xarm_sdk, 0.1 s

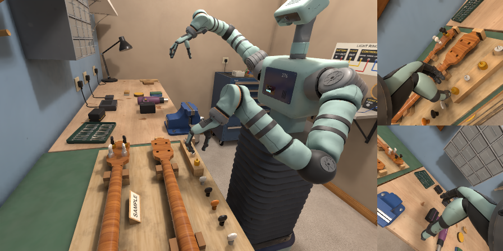R 465 -314 358, 0 0 -100, 100 0 0, 81, tips 13 -10 103, 18 89 104, 3 90 105. L 515 188 106, 0 0 -100, -100 -1 0, 26, tips 12 -20 104, 20 -59 105, 5 -59 105. Base. Camera 697 663 423, -26 -87 -42, -96 27 6
right.set_servo_cartesian([464.7, -313.8, 357.8, -179.9, -0.1, 90.0])
right.set_gripper_position(850)
right.move_thumb(12.6, -10.3, 103.3)
right.move_index(17.8, 89.0, 104.3)
right.move_middle(3.4, 89.6, 105.3)
left.set_servo_cartesian([514.8, 187.7, 106.3, 180.0, 0.2, -89.6])
left.set_gripper_position(278)
left.move_thumb(12.4, -20.0, 104.3)
left.move_index(19.9, -58.8, 105.2)
left.move_middle(5.3, -59.0, 105.0)
base.move(0.0, 0.0, 0.0)

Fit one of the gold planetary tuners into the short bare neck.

right.set_servo_cartesian([464.7, -313.7, 357.8, -179.9, -0.1, 90.0])
left.set_servo_cartesian([514.1, 188.5, 86.8, 180.0, 0.1, -89.6])
left.set_gripper_position(279)
left.move_thumb(12.6, -19.6, 104.4)
left.move_index(19.9, -59.0, 105.2)
left.move_middle(5.3, -59.2, 105.0)
base.move(0.0, 0.1, 0.0)
